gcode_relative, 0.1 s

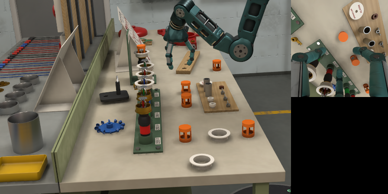R 420 -101 146, 0 0 -100, -56 83 0, 81, tips 0 -49 152, 42 24 152, -42 24 152. Base. Camera 346 1665 668, 11 -93 -35, -99 -9 -7

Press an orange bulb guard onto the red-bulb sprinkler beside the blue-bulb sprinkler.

G91 G1 X-4.2 Y-4.1 Z-5.2 A-0.1 B-0.1 C-4.3 S81.8
